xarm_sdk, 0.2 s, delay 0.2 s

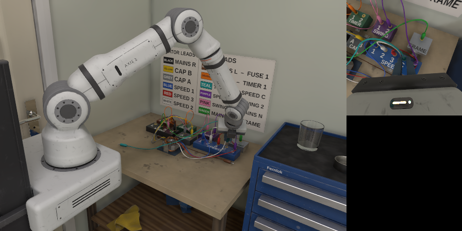R 669 -236 80, 50 29 -82, 48 -88 -2, 11. Base. Camera -376 -642 602, 78 52 -36, 56 -82 3
arm.set_servo_cartesian([668.8, -236.5, 79.6, -178.8, -35.1, 27.8])
arm.set_gripper_position(84)
base.move(0.0, 0.0, 0.0)

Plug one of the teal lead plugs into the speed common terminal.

arm.set_servo_cartesian([673.9, -233.8, 67.6, -178.9, -35.1, 27.8])
arm.set_gripper_position(0)
base.move(0.1, 0.0, 0.0)
